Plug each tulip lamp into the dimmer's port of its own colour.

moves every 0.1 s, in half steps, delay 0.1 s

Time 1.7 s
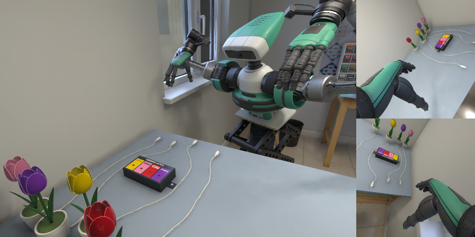C522 R502542473501600501416501446096t515488623i521606624m504606625r487607622l472604602e503524564 L573523372500600500584500554096t515512623i521394624m504394625r487393622l472396602e654535384

hold
Lm500502500
Li498500500m500519499r500511501l500502501
Li496500500m500544485r500542494l502524507
Li495500500m502555462r502563467l506554496
Lm502541456r503551448l507561468
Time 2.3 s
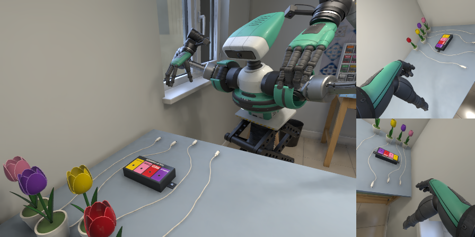C522 R502542473501600501416501446096t515488623i521606624m504606625r487607622l472604602e503524564 L573523372500600500584500554076t515512623i517395624m505447600r488449603l476437606e654535384

Li498500500m502518469l504538454
Ll502511463
Lm500501493l500500483
Li500501500r500500495l501500494
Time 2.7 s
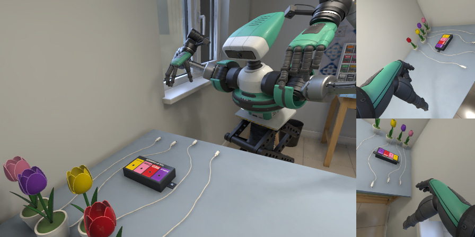C522 R502542473501600501416501446096t515488623i521606624m504606625r487607622l472604602e503524564 L573523372500600500584500554072t515512623i516395624m506456577r490460570l479461561e654535384

R503498502 L493504507502502501500t500494501i500506501
R506496506500498500500 L484510518503508499500t500489501i500511501
R510492511500496500500 L467520536507514500500t500488501i500514498
R512490515500494500500 L451530554510522499500t500489499i499514492
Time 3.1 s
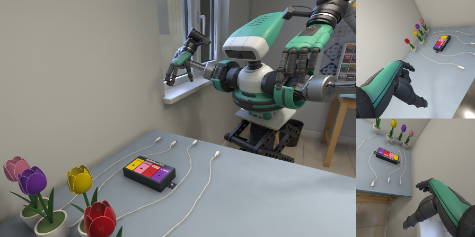C522 R503541474501600501417501444096t515488623i521606624m504606625r487607622l472604602e503524565 L568526377500600504587498549053t515501624i516410624m506457575r490460567l479461559e653535384

R516488520500492500500 L438540567512526500500t500489494i500514485
R517486521500492500500 L430544574513530502500t500487485i501512485
R519484522500492500500 L429546576516532501500t500489484i501510491
R519486522500492500500 L428546577516532501500t500492488i501510497e467492493
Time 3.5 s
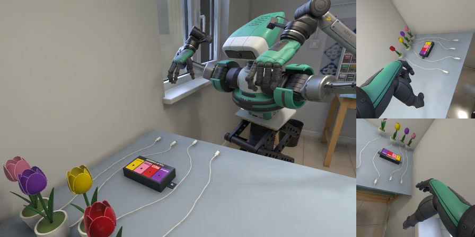C522 R506539478501600501420501440096t515488623i521606624m504606625r487607622l472604602e504524568 L556534390501599511595495532031t516486612i516424608m506457575r490460567l479461559e648534382

R519486522500492500500 L428546577514530500500t501490495i501510500e461486494
R519486522500492500500 L428544577513530502500t502490498i501505500
R519484522500492500500 L428546577515532503500t502489499i501505499
R519486522501492498500 L427548576516532501500t500496498i501506497m500500498r500499498l500499499
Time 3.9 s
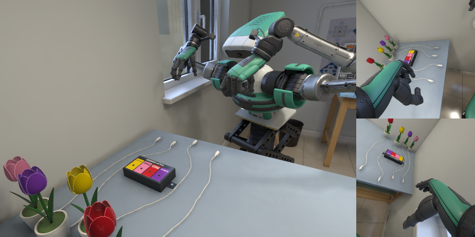C522 R510535483500600500424501435096t515488623i521606624m504606625r487607622l472604602e505525572 L540544408506597522600493507013t517473606i518434608m506457575r490460567l479461559e638532381

R519486522501492498500 L427546576516532501500t499504500i500503500m500500499r500500499l500500501
R519486522500492500500 L427546576513530502500t500501501l500500501e426496500
R519486522500490500500 L427546576515530503500t501498501m500500501r500500501l500500501e424498503
R519484522500490500500 L426546578515530503500t501496500
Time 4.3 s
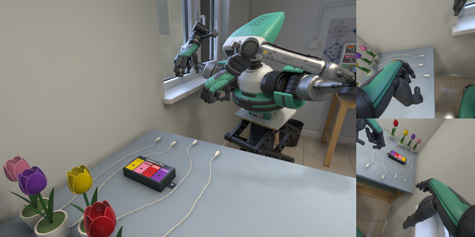C522 R514533486501600501427501431096t515488623i521606624m504606625r487607622l472604602e507525575 L527552421511595528599493487013t517474607i518436608m506457573r490460566l479461560e624532380

R519484522500492500500 L426546578516530501500t500496498i501504498
R519484522500492500500 L427546576513532502500t501489495i502511494m500500498r500500497l500500498
R519486522500492500500 L427548576513532502500t500499500i500499500m500499500r499500500l500500499
R519486522500492500500e511496517 L426546578515530503500l500500501e405526529
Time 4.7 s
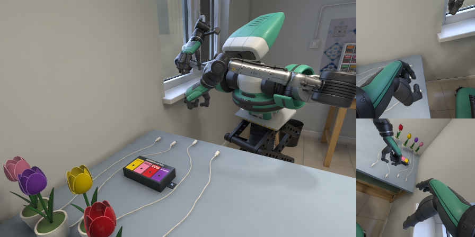C522 R518530491500600500432501427096t515488623i521606624m504606625r487607622l472604602e508526578 L511563439519592535593495463004t518467605i518440606m506457573r490460565l479461559e604536383

R519486519500492500500 L432544572513528502500r500500501l500500501e407526537
R515488517 L440538563512524500500m500500501e420526539
R513492513501494498500 L454530549509518501500
R509494508 L467522533508512503500
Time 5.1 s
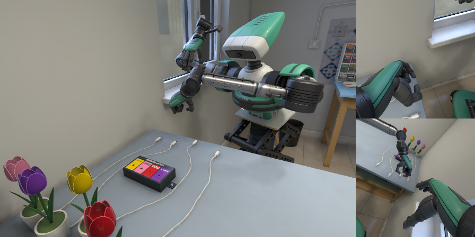C522 R520528495500600501435501424096t515488623i521606624m504606625r487607622l472604602e510525580 L501570450525589539586498449010t518471606i518435608m506456574r490460566l478461560e588541390

R507494504 L481510519503508502500
L493504507
R502498501
hold
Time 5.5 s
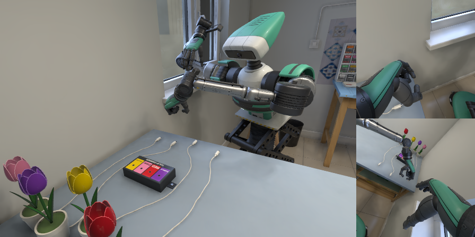C522 R521527495501600501435501424096t515488623i521606624m504606625r487607622l472604602e510525581 L498571453525588539584500446010t518471606i518435608m506456574r490460566l478461560e584542392

hold
B501501500
B505504500
B512509500
B520515500
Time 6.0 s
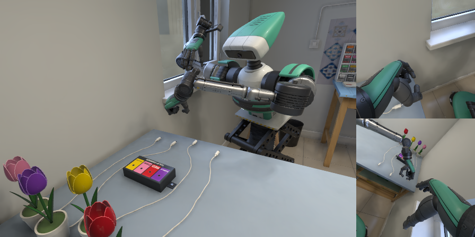C522 R521527494501600501435501424096t515488623i521606624m504606625r487607622l472604602e509525578 L498571452525589539584500446010t518471606i518435608m506456574r490460566l478461560e584542390

L497502493503500499500 B527521500
B532525500
B534527499
B534526499
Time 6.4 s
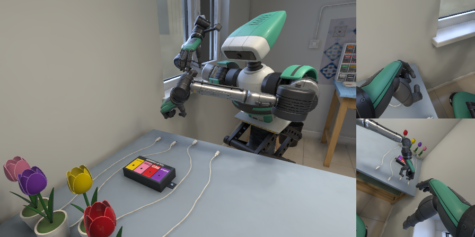C522 R515527478501600501435501424096t515488623i521606624m504606625r487607622l472604602e504525564 L492571436525588540584500446010t518471606i518435608m506456574r490460566l478461560e579543376

B531523499
B526519500
B519515500
B510509500
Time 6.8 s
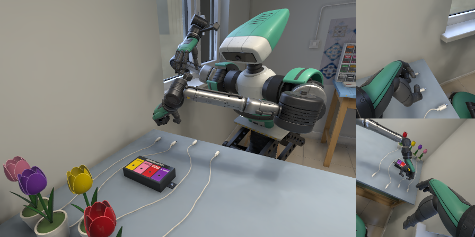C522 R510527465501600501435502424096t515488623i521606624m504606625r487607622l472604602e499525551 L487571423526588540584500446010t518471606i518435608m506456574r490460566l478461560e574543363

hold
hold
hold
hold
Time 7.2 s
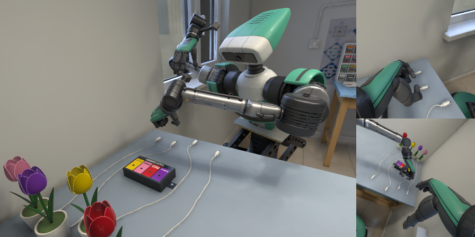C522 R511527465501600501435501424096t515488623i521606624m504606625r487607622l472604602e499525550 L488571423525588540584500446010t518471606i518435608m506456574r490460566l478461560e574543362

hold
hold
hold
hold
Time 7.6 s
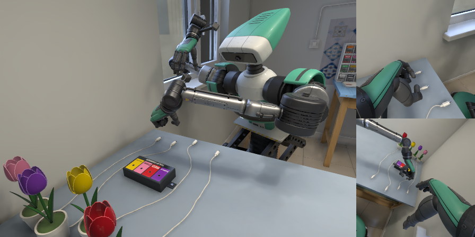C522 R510527465501600501435501424096t515488623i521606624m504606625r487607622l472604602e499525550 L487571422525588540584500446010t518471606i518435608m506456574r490460566l478461560e574543362

L502514501
L502530501
L502554501
L502568501
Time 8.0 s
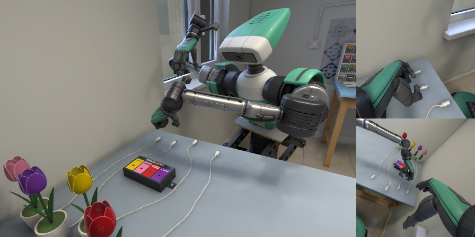C522 R510527465501600501435501424096t515488623i521606624m504606625r487607622l472604602e499525550 L487577423525588540584500446010t518471606i518435608m506456574r490460566l478461560e574545361

L503574502e503530495
L503566502e505524496
L503550502
L502532501
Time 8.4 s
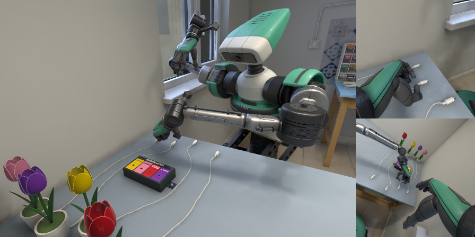C522 R510527465501600501435501424096t515488623i521606624m504606625r487607622l472604602e499525550 L488590423525588540584500446010t518471606i518435608m506456574r490460566l478461560e575551361

L502518501
hold
hold
L500500500
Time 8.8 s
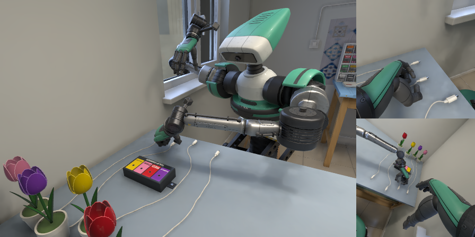C522 R510527465501600501435501424096t515488623i521606624m504606625r487607622l472604602e499525550 L488592423525588540584500446010t518471606i518435608m506456574r490460566l478461560e575552361

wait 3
L500508514500502500500
L500518526500504500500
L499526535500504500500
L498528532500504500500
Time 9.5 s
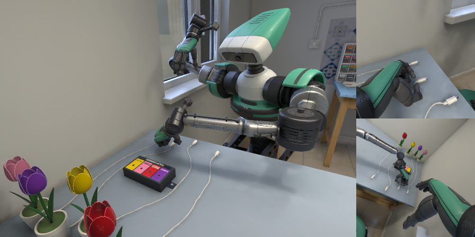C522 R510527465501600501435501424096t515488623i521606624m504606625r487607622l472604602e499525550 L488596427526588539583500444010t518471606i518435608m506456574r490460566l478461560e573554362

L500528522
L502528508
L502524501
L500516500
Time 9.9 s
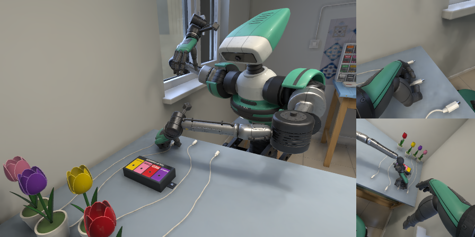C522 R510527465501600501435501424096t515488623i521606624m504606625r487607622l472604602e499525550 L488601430527588539582500443010t518471606i518435608m506456574r490460566l478461560e572557363

L500510500
hold
Lt499500501
Li499500501
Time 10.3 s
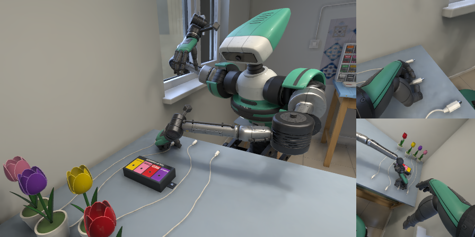C522 R511527465501600501435501424096t515488623i521606624m504606625r487607622l472604602e499525550 L488601430526588539582501443010t518471606i518436607m506456574r490460566l478461560e572557363

hold
Lt499496501i500504501
hold
Lt499495500i500504500
Lt499497500i500505500
hold
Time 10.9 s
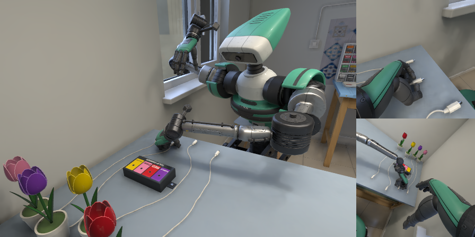C522 R511527465501600501435501424096t515488623i521606624m504606625r487607622l472604602e499525550 L487601430526588539582501443004t519467606i518439607m506456574r490460566l478461560e572557363

L503510499t499498501i501504501
Lt499501500i500500501
Lt499498498i500503498m500500499r500500499l500500499
Lt500494496i501507496m500500497r500500497l501500497
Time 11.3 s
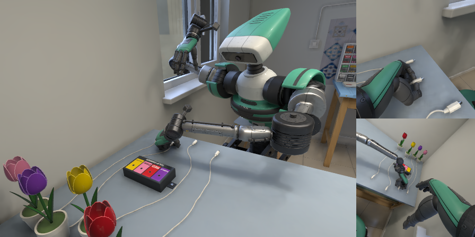C522 R511527465501600501435501424096t515488623i521606624m504606625r487607622l472604602e499525550 L487601430526588539582501443002t519466605i519442607m506456574r490460566l478461559e572557363

Lt500490495i502509495
L501498496498500499500t500491497m500500497r500500497l501499497
L498478492496500499500t500490497i501509497m500500497r500500497l501500498e498478499
L493456486488496504500m500500497l500500498e499458497
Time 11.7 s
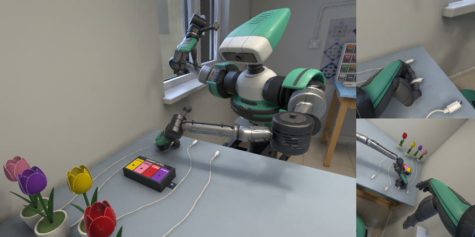C522 R510527465501600501435501424096t515488623i521606624m504606625r487607622l472604602e499525550 L487600429527589538582499443000t518464605i519443607m506456570r490460562l479460556e572556363

L490438482478494507500t501494497i501507497m500500497r500500497l500500498e502438497
L492432476470490509500t501497498i501504498m500500497l500500498
L489428469465488510500m500500497r500499497l500499498
L488428464462488511500t500496498m500500497l500499498
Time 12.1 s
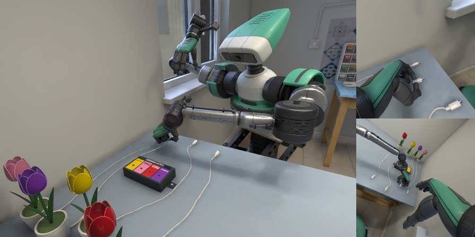C522 R510527465501600501435501424096t515488623i521606624m504606625r487607622l472604602e499525550 L485588424519596522586494449001t518465606i519443607m506456566r490460559l479460553e572542363

L489430462462490511500t500494497i500505497m500500497l500499498
L491436459462490511500t500496498i500504498m500499498r499499498e508432513
L492438454462488511500m500499498l500499499e513432513
L491440451464488512500r500499499
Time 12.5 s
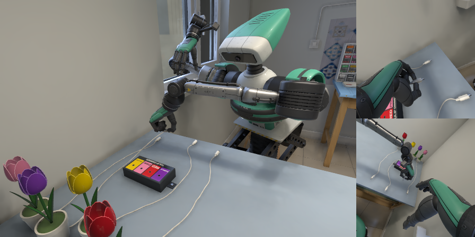C522 R510527465501600501435501424096t515488623i521606624m504606625r487607622l472604602e499525550 L483574414511599497590489459001t518465605i519443607m506455563r490459556l478459551e574528365

L492446450464488512500r500498499
L492446447462490511500
L493450445462488511500
L492454442462488511500
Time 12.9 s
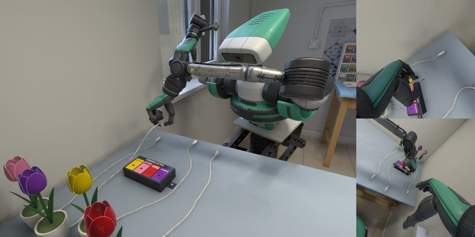C522 R510527465501600501435501424096t515488623i521606624m504606625r487607622l472604602e499525550 L481565404505597475594487468001t518465605i519443607m506455562r490457556l478458551e576520368

L491458440462488511500
L492464435462490511500e510466514
L493470434462488511500e510468514
L494476432462488511500
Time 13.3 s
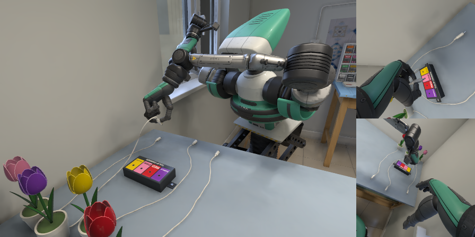C522 R510527465501600501435501424096t515488623i521606624m504606625r487607622l472604602e499525550 L479557390500587451597488479001t518465605i519443607m506455562r490457556l478458551e579513370

L495488430462488511500t501495498
L496502428462490511500t501496498
L500522431462490511500
L502544442462488511500e497502501
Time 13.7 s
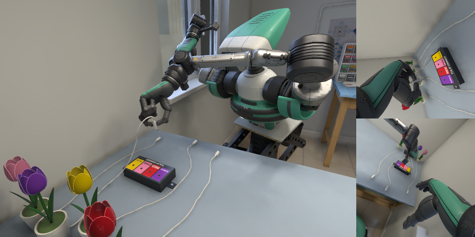C522 R510527465501600501435501424096t515488623i521606624m504606625r487607622l472604602e499525550 L478555373499569428599492491001t518465605i519443607m506455562r490457556l478458551e580512370

L503564459464488512500e483506508
L504572479466490512500e472512513
L506574494470492509500e465522513
L506564502480494506500e470518514
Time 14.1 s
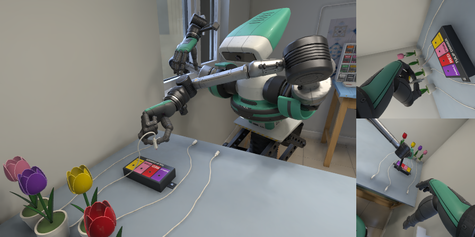C522 R510527465501600501435501424096t515488623i521606624m504606625r487607622l472604602e499525550 L479566367500553415600498499001t518465605i519443607m506455562r490457556l478458551e575514372

L505546503489496502500e478516507
L505528503e488510504
L503514502t501496499
L502506501
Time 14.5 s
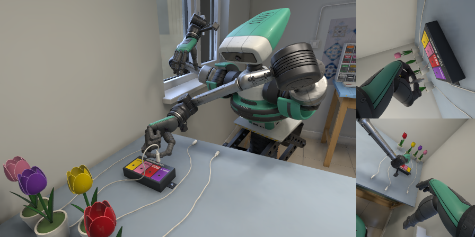C522 R510527465501600501435501424096t515488623i521606624m504606625r487607622l472604602e499525550 L480575367501546411600500502001t519465606i519443607m506455562r490457556l478458551e572516373

hold
Lt501495498i501505498
hold
hold
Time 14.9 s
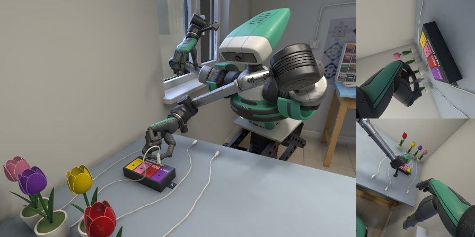C522 R510527465501600501435501424096t515488623i521606624m504606625r487607622l472604602e499525550 L480575367502546411600500501001t519465606i519443607m506455562r490457556l478458551e572516373

hold
L498510499499500502500
L497520498
L497528498499500502500
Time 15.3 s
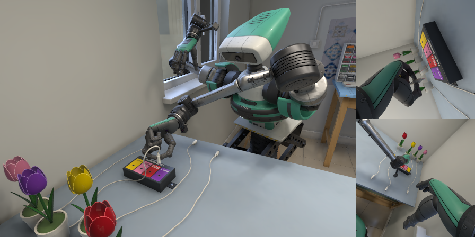C522 R510527465501600501435501424096t515488623i521606624m504606625r487607622l472604602e499525550 L479577367501546411600500501001t519465606i519443607m506455562r490457556l478458551e571518373

L495530497499500502500
L497530498
L498526499
L500520500
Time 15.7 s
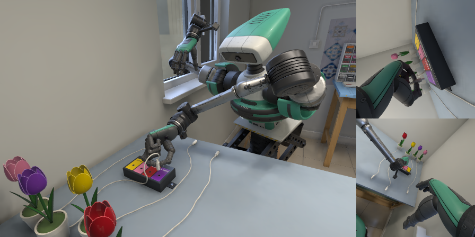C522 R510527465501600501435501424096t515488623i521606624m504606625r487607622l472604602e499525550 L479582367501545411600501502001t519465606i519443607m506455562r490457556l478458551e569521373

L502516501
L502512501e499518490
L502508501e502520487
L501506498t500494498
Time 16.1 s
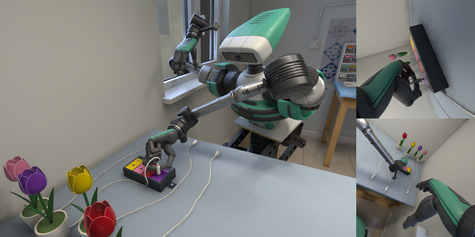C522 R510527465501600501435501424096t515488623i521606624m504606625r487607622l472604602e499525550 L479585367501545411600501501001t519465606i519443607m506455562r490457556l478458551e569524372

Lt501493497i501506497
Lt501492496i501507496
Lt502491496i502509496
Lt502490495i502510495
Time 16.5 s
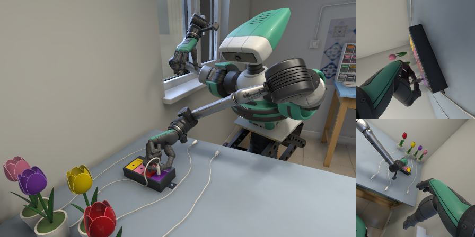C522 R510527465501600501435501424096t515488623i521606624m504606625r487607622l472604602e499525550 L479585367501545411600501501001t518465606i519443607m506455562r490457556l478458551e569524371

Lt502483491i503516490m500500501r500500501
L501506498t503476484i504522483
L501510498i505522483
L504514498t504475483i505523482
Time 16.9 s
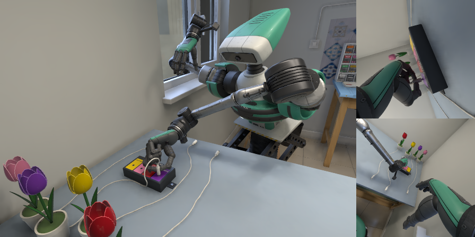C522 R510527465501600501435501424096t515488623i521606624m504606625r487607622l472604602e499525550 L479586367501545411600501501000t518464606i519443608m506455563r490457556l478458551e569525371

L504518498m500500499r500500499
L504522498498500499500
L505528496
L505524496
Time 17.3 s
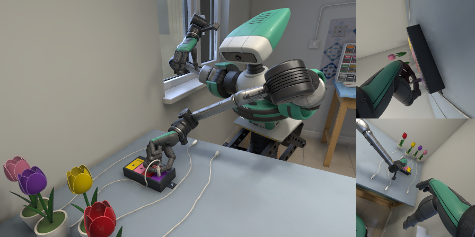C522 R511527465501600501435501424096t515488623i521606624m504606625r487607622l472604602e499525550 L479587367500544410600502501000t518463606i518443608m506455562r490457556l478458551e568526371

L505528496
L506532494
hold
hold
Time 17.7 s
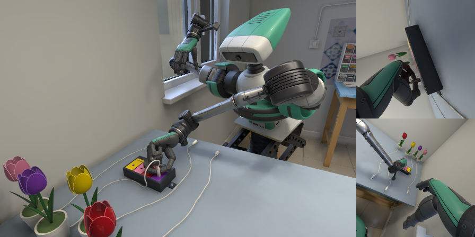C522 R511527465501600501435501424096t515488623i521606624m504606625r487607622l472604602e499525550 L479588367500544410600503502000t516463605i518442608m506455562r490457556l478458551e568526371

Lt505477485
L503528495
hold
L503526495t505479486i505524483
L501516496t505482490i505520487
L499504497t505485492i504518489
L497496498t505487493i504517490
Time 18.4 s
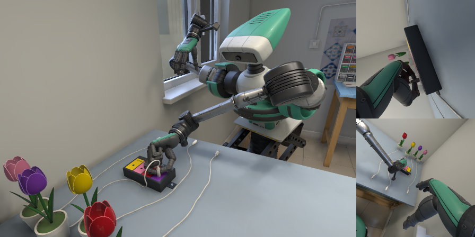C522 R511527465501600501435501424096t515488623i521606624m504606625r487607622l472604602e499525550 L479588367500545411600502502000t515463605i518442608m506455562r490457556l478458551e568526371

L498492499t504487493i503515491
L498492499t503488493i503513492
Lt501490495i502511494
Lt501489494
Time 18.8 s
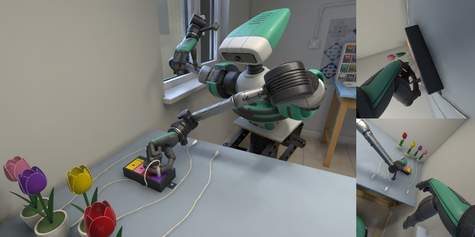C522 R510527465501600501435501424096t515488623i521606624m504606625r487607622l472604602e499525550 L479587366501545411600501501000t517464606i518443608m506455562r490457556l478458551e569526371

hold
hold
L499498502t500494497i501506497
L499500504t499500500i500501500
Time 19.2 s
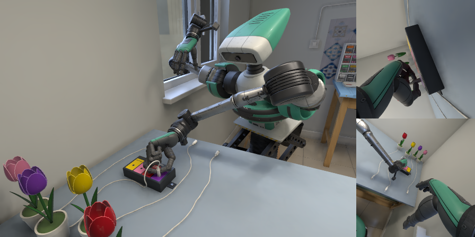C522 R510527465501600501435501424096t515488623i521606624m504606625r487607622l472604602e499525550 L479587366501544410600501501000t517464606i518443608m506455562r490457556l478458551e568526371

L500500507t500501500i500499500
L501500510t501501500i500498500
L504498519506502499500t501502500i500498499
L508496529508502498500t500503501i500497500e501490503
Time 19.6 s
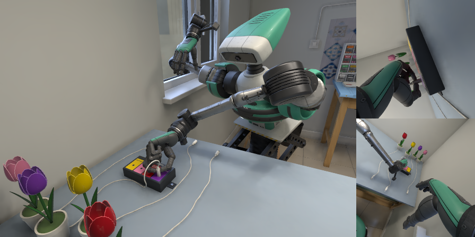C522 R510527465501600501435501424096t515488623i521606624m504606625r487607622l472604602e499525550 L478587368501545410600501501002t518466606i518442609m506455562r490457556l478458551e568526372

L513490535518504495500t500505501i499494500m500501504r500501504l500501503e514482497
L518488538526508493500t500503500i499495500m500501506
L528486535534510491500m500500507r500502507l501502506
L534488532535510490500m500500506
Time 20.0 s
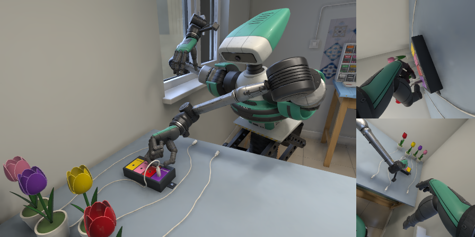C522 R510527465501600501435501424096t515488623i521606624m504606625r487607622l472604602e499525550 L481586375499556417600498497009t518470607i517436608m506456567r490458559l478459554e573523369

L540488531538510489500m500500506r500499503l500500503
L542490527538510489500r500500502l500500502
L544490524538510489500r500500502l500500502
L546492521535510490500r500501502
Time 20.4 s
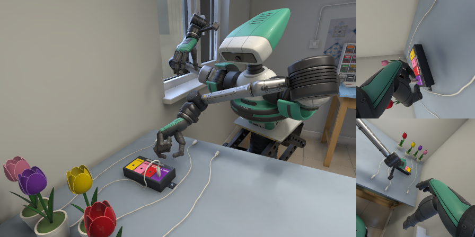C522 R510527465501600501435501424096t515488623i521606624m504606625r487607622l472604602e499525550 L489584382498576435599492488010t518470606i517435608m506456574r490459564l478460558e583523362

L547494519535510490500e556504469
L547496516536510488500
L547496516538510489500
L548500514538510489500
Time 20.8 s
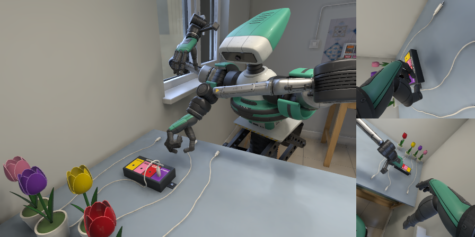C522 R510527465501600501435501424096t515488623i521606624m504606625r487607622l472604602e499525550 L500583387501591459597489477010t518471606i517435608m506456574r490459566l478461559e594525355

L549500513538510489500
L547500512536510488500
L547502512536510488500
L548504510536510488500
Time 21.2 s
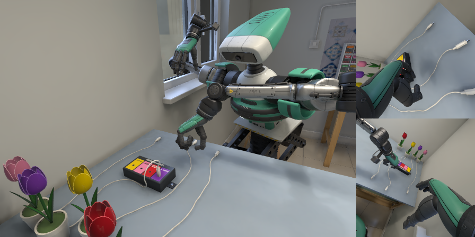C522 R510527465501600501435501424096t515488623i521606624m504606625r487607622l472604602e499525550 L508584390505598480594489469010t518471606i517435608m506456574r490459566l478461559e605530351

L548506510538510489500
L548508510538510489500
L547510512535510490500
L547514512535510490500
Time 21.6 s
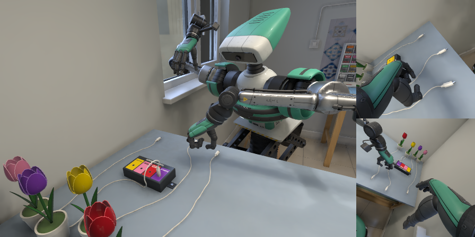C522 R510527465501600501435501424096t515488623i521606624m504606625r487607622l472604602e499525550 L520585394512599508591492458010t518471606i517435608m506456574r490459566l478461559e614537348

L546516513536510488500
L543520514536510488500
L535522513533508490500e523520498
L526522512529508492500
